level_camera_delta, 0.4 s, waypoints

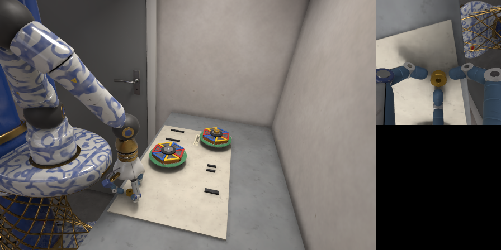R -149 549 522, 0 100 0, -56 0 83, 40, tips 0 -28 133, 24 14 132, -25 14 132. Base. Camera 561, 4 47 88, 100 -8 0

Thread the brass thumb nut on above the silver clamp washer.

R500502500500500500487t500510500i493497500m508496500 B500500500
